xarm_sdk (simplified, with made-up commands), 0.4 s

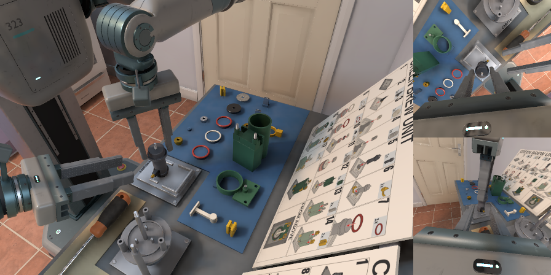R 452 -154 86, 39 85 -34, 91 -42 0, 46. L 485 -78 95, 0 0 -100, -60 -80 0, 45. Camera 808 -386 538, -38 61 -70, 87 49 -4
right.set_servo_cartesian([452.4, -153.8, 86.1, 179.8, -69.8, 65.4])
right.set_gripper_position(303)
left.set_servo_cartesian([485.1, -77.8, 94.6, 180.0, -0.1, -36.9])
left.set_gripper_position(302)

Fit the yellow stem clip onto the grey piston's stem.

right.set_servo_cartesian([452.4, -153.9, 85.8, 179.7, -69.9, 65.5])
left.set_servo_cartesian([485.7, -77.9, 119.0, 179.9, 0.0, -36.8])
